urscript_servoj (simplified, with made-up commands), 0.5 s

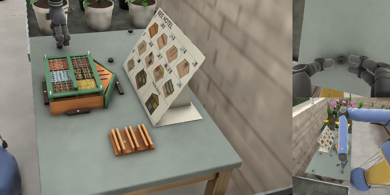R joints 86 19 -122 111 -60 -15 -95, 581 -28 28, 0 -1 -100, 7 -100 1, 35, tips 0 -29 159, 15 28 160, -15 28 160. Torso joints 906. Base. Camera 281 -1409 754, 40 69 -60, 89 -45 7
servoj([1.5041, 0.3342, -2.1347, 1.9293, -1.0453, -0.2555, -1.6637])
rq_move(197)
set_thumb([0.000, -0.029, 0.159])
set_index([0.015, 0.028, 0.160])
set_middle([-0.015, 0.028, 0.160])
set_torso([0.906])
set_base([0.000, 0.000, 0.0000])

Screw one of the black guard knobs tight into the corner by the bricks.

servoj([1.4700, 0.3168, -2.1500, 1.8879, -1.0276, -0.2678, -1.7106])
rq_move(224)
set_thumb([0.000, -0.022, 0.159])
set_index([0.015, 0.018, 0.160])
set_middle([-0.015, 0.018, 0.160])
set_base([0.000, 0.000, -0.0007])
